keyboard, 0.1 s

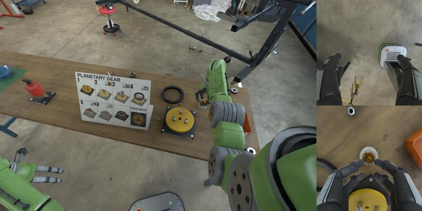R 284 692 564, 0 100 0, 66 0 -75, 23, tips 18 -19 146, 18 19 147, -18 19 147, -18 -19 147. L -479 637 103, 0 100 0, 97 0 23, 126, tips 18 74 147, 18 -74 147, -18 -74 147, -18 74 147. Base. Head -13 53. Camera 764, 0 80 60, 100 0 0

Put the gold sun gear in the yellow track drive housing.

R> f4
